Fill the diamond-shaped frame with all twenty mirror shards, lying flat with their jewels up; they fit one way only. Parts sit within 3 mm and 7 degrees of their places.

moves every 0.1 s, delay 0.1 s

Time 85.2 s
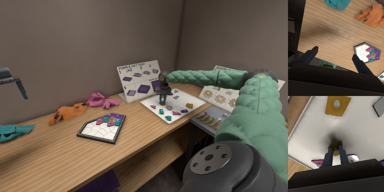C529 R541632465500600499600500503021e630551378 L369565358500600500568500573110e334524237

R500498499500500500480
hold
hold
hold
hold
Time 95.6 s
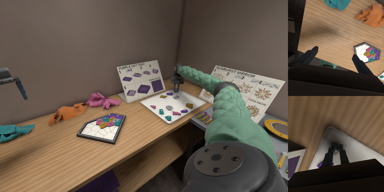C529 R581633516500600499598500479012e610571392 L369565358500600500568500573110e334524236

hold
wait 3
R501493498
R500488497
R494483493501498500500
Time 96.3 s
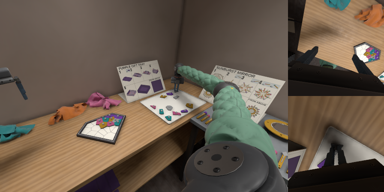C529 R581631516500600499598500479012e609571392 L369565358500600500568500573110e334524236

R486482488500495500500
R476483480500493500500
R465487474500491501500
R459489469500490501500
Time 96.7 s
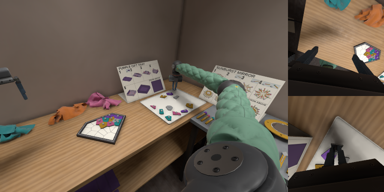C529 R573625510501600500599499487012e613568390 L369565358500600500568500573110e334524236

R454490466499490501500
R450491462499489500500
R448492461500489500500
R447493461500489501500
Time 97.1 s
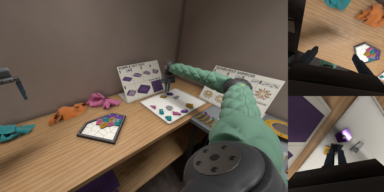C529 R553622496501600500600499502012e618565388 L369565358500600500568500573110e334524236

R447494461499489501500
R447494461499489501500
R446495461500489501500
R446495462500490500500
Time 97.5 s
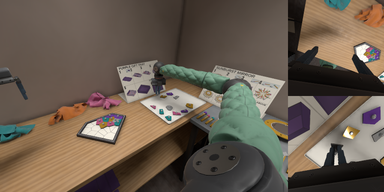C529 R530621481500600500598500519012e618565388 L369565358500600500568500573110e334524236

R446496461500490500500
R446496460500489500500
R446496460499489501500
R446497460499489501500e469520515
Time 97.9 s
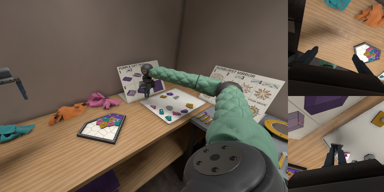C529 R507620465500600500594500534012e612570391 L369565358500600500568500573110e334524236

R447498461500489500500
R446497460500489500500
R447498461500489500500
R447499461500489500500
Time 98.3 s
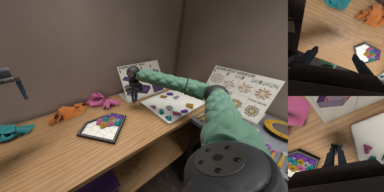C529 R484619449500600500588500548012e601577397 L369565358500600500568500573110e334524237

R448499461500489500500
R447499460500489501500
R447499461500489501500
R446500461500489500500
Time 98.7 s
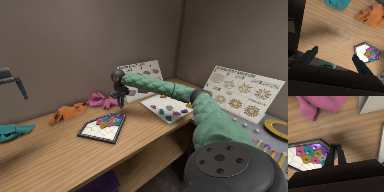C529 R462620433500600500578500562012e585586402 L370565358500600500568500573110e335524237

R448501462500490500500
R451501463500490500500e450514506
R452501464500489500500e452500508
R460502470500490501500e459497506
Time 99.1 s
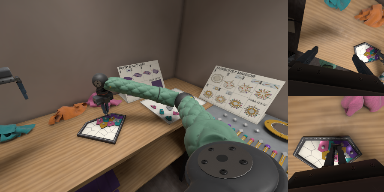C529 R440621418501600500568500573012e564593406 L370565358500600500568500573110e335524237

R466503474500490501500
R476504481500492501500
R485505488500495500500
R492506493500497500500
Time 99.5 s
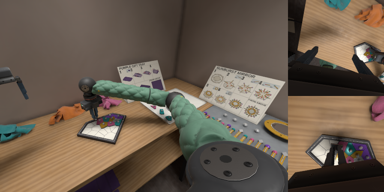C529 R427623409500600500558500582012e551593408 L370565358500600500568500573110e335524237

R497505496
R500502499
R501501499
hold
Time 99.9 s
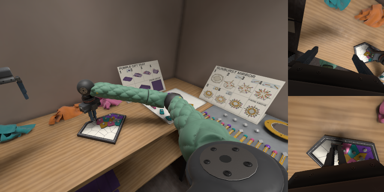C529 R425626408500600500556500583012e549594407 L370565358500600500568500573110e335524237

hold
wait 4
R501498500
hold
R500498499
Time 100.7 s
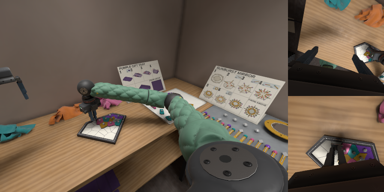C529 R426626408500600500556500583012e550594407 L370565358500600500568500573110e335524237

hold
R500499498
R500504498
R499508497
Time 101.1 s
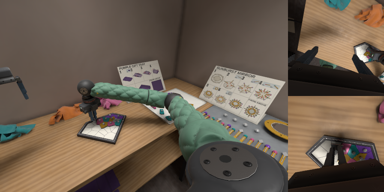C529 R426626408500600500556500583012e550594407 L370565358500600500568500573110e335524237

R499509497
R500508498
R501506500
R501503501
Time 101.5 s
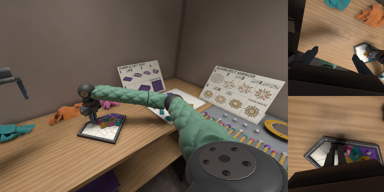C529 R425631408500600500556500583012e550596407 L370565358500600500568500573110e335524237

R501501500
hold
hold
R500499499500500500510
R500499499500500500509
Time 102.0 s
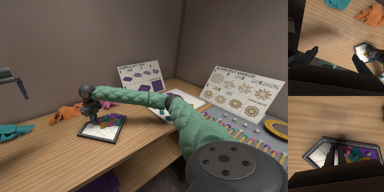C529 R426631408500600500556500583012e550596407 L370565358500600500568500573110e335524237

hold
hold
R500495499
R500490499
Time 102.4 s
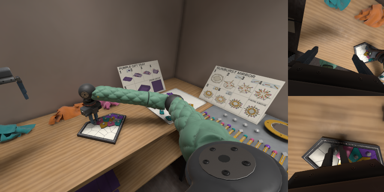C529 R426632408500600500556500583021e550596407 L370565358500600500568500573110e335524237

R505484499
R512481500500501500500
R524481501500503500500
R537484502500503500500
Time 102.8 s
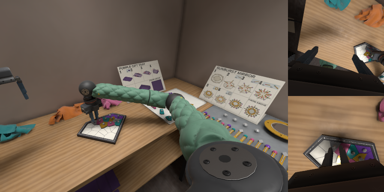C529 R428626409500600500557500582021e552594407 L370565358500600500568500573110e335524237

R549487504500504500500
R557489505500504500500
R561491505499504500500
R564493506499504499500
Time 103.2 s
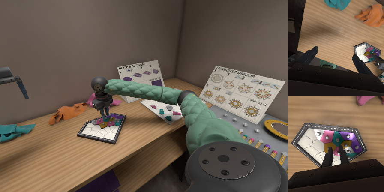C529 R447621410499600500561500579021e571589405 L370565358500600500568500573110e335524237

R565494506500504499500
R566495505500504500500
R566496506500504500500
R566497506500505499500
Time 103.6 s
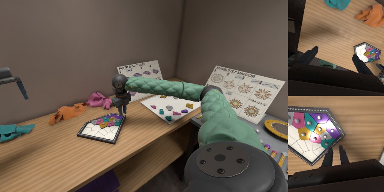C529 R474619413500600500566500575021e599577398 L370565358500600500568500573110e335524237

R566498506500505499500
R566499506500504500500
R566500506499504500500
R567500506500504500500
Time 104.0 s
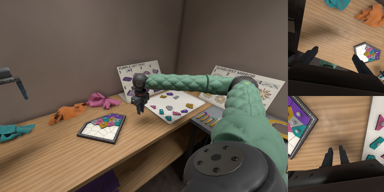C529 R502619415500600500571500571021e624558383 L369565358500600500568500573110e334524237

R565502505500504500500e535457462
R560503505500504500500e529466465
R555505505500504500500
R546506504500504500500
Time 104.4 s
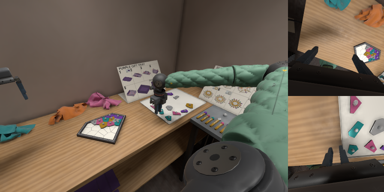C529 R529621418500600500575500566021e642538365 L369565358500600500568500573110e334524237

R535509503500504499500
R521510501500503499500
R510510500
R504507499
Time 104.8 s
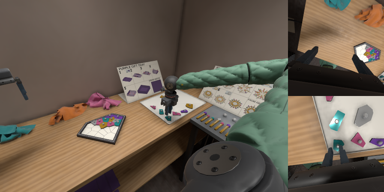C528 R544625420500600500578500562021e647529357 L369565358500600500568500573110e334525237

R501503499
hold
hold
hold
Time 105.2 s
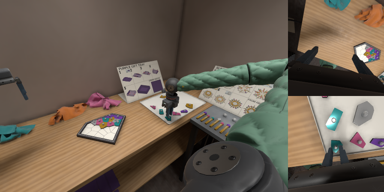C529 R546628420500600500578500562021e647529356 L369565358500600500568500573110e334525237

hold
R500504499
R500510499
R500511498
R500507498
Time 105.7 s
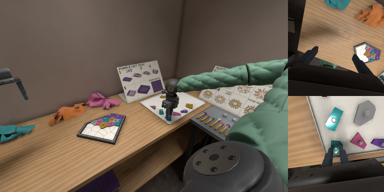C529 R546630420500600500578500562021e646530357 L369565358500600500568500573110e334525237

R500503498
R500499499
hold
R500498499500500500480
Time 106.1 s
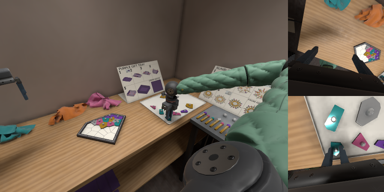C529 R546633419500600500578500562021e646530358 L369565358500600500568500573110e334525237

hold
hold
hold
hold
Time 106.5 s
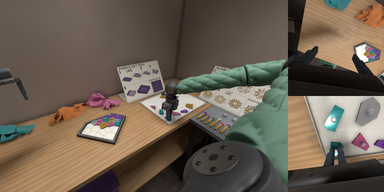C529 R546633419500600499578500562012e646530358 L369565358500600500568500573110e334525237

hold
R500493499
R498487499500499500500
R492483498500497500500
R483482496500494500500
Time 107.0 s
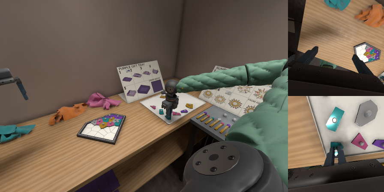C529 R545630420500600499578500563012e646530357 L369565358500600500568500573110e334525237

R469483494500491500500
R456485492500488500500
R446487491500486500500
R441490491500485501500
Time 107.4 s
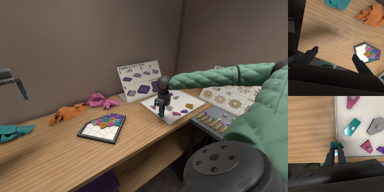C529 R530623418501600499568500574012e642536364 L369565358500600500568500573110e334525237

R435491489500484501500
R432492488501485500500
R431494488501485500500
R432495489500485500500
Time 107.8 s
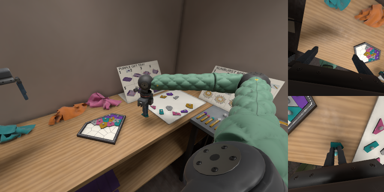C529 R502620414500600500549500587012e628555381 L369565358500600500568500573110e334525237

R433496489500485500500e435550537
R432497488500485500500
R432497489501485501500
R432498488500485501500
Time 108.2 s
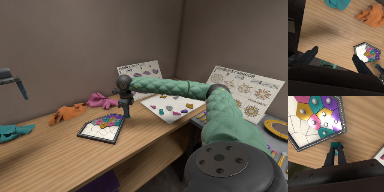C529 R473620410500600499529501596012e602576396 L369565358500600500568500573110e334524237

R433499488500485500500
R433500489501485500500
R435501489501485501500
R441502490501485501500
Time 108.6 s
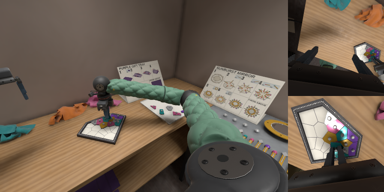C529 R445620406501600499506501600012e572589405 L370565358500600500568500573110e335524237

R449503490500486501500
R458504492500487500500
R470505494500489500500
R481506496501492501500
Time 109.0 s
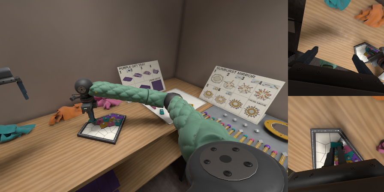C529 R424622403501600499486501599012e549594407 L370565358500600500568500573110e335524237

R490506498
R497505499
R500503499
R500502498
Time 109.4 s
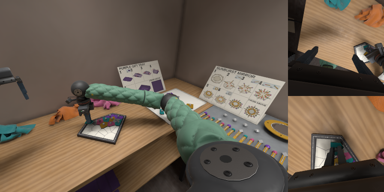C529 R421625402500600500481500598012e544596407 L370565358500600500568500573110e335524237

hold
hold
hold
R501503498
R502508498
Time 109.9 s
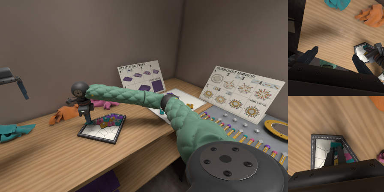C529 R420626402500600500481500598012e544596407 L370565358500600500568500573110e335524237

R502510498
R501508498
R500505499
R499503500
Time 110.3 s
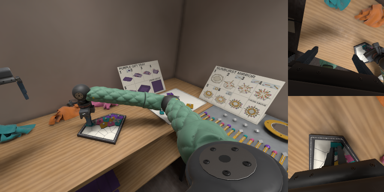C529 R421630402500600500481500598012e545598406 L370565358500600500568500573110e335524237

R499501500
hold
hold
R500499499500500500510
R500499499500500500509
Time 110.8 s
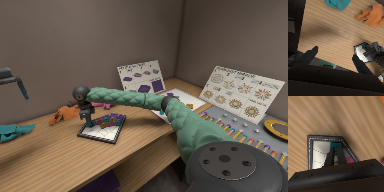C529 R421631402500600500481500598012e545598406 L370565358500600500568500573110e335524237

hold
hold
R500497499
R500492499
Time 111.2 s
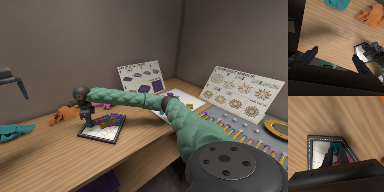C529 R421632402500600500481500598021e545598406 L370565358500600500568500573110e335524237

R502486499
R509482501500502500500
R518481505500505500500
R531483511500509500500
